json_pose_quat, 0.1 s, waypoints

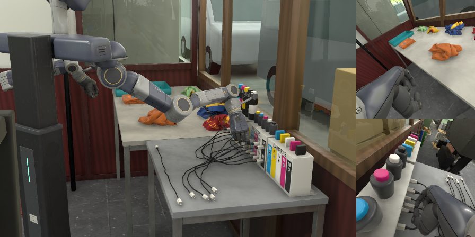R 526 -579 91, 26 -18 -95, -82 -56 -12, 0, tips 15 39 106, 19 53 108, 7 45 63, -10 43 56, -22 42 50. L 451 267 195, 11 -23 -97, -91 -42 0, 7, tips 18 -31 106, 18 -63 108, 7 -44 74, -10 -40 66, -21 -40 59. Base. Camera -1057 -1282 692, 80 54 -28, 56 -83 0
{"right": {"position": [0.526, -0.579, 0.091], "rotation": [0.018, 0.868, -0.469, 0.160], "gripper": 0.000, "thumb": [0.015, 0.039, 0.106], "index": [0.019, 0.053, 0.108], "middle": [0.007, 0.045, 0.063], "ring": [-0.010, 0.043, 0.056], "little": [-0.022, 0.042, 0.050]}, "left": {"position": [0.451, 0.267, 0.195], "rotation": [0.069, 0.835, -0.534, 0.111], "gripper": 0.007, "thumb": [0.018, -0.031, 0.106], "index": [0.018, -0.063, 0.108], "middle": [0.007, -0.044, 0.074], "ring": [-0.010, -0.040, 0.066], "little": [-0.021, -0.040, 0.059]}, "base": [0.000, 0.000, 0.000]}

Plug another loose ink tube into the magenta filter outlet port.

{"right": {"position": [0.536, -0.586, 0.094], "rotation": [0.027, 0.863, -0.468, 0.190], "gripper": 0.001, "thumb": [0.022, 0.064, 0.087], "index": [0.025, 0.030, 0.088]}, "left": {"rotation": [0.069, 0.835, -0.534, 0.110], "gripper": 0.008, "index": [0.018, -0.064, 0.108], "middle": [0.007, -0.044, 0.073]}, "base": [0.000, 0.000, 0.001]}
